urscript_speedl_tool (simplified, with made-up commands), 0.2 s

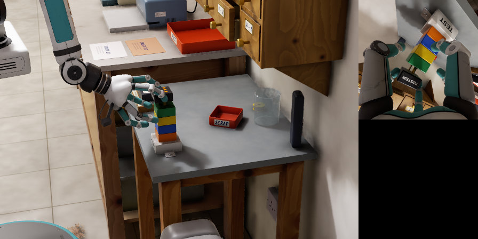R -96 736 1538, 83 53 15, -4 -22 98, 94, tips 0 -56 147, 53 -17 147, 33 46 147, -29 44 146, -51 -19 146. Base. Camera 872, -1 45 89, 100 3 0

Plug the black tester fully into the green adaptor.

speedl(in_tool([-0.015, 0.001, -0.013, 0.05, 0.20, 0.01]), a=5)
rq_move(110)
set_thumb([0.000, 0.000, 0.000])
set_index([0.000, 0.000, 0.000])
set_middle([0.000, 0.000, 0.000])
set_ring([-0.006, 0.001, 0.003])
set_little([0.000, 0.000, 0.000])
set_base([0.000, 0.000, 0.00])
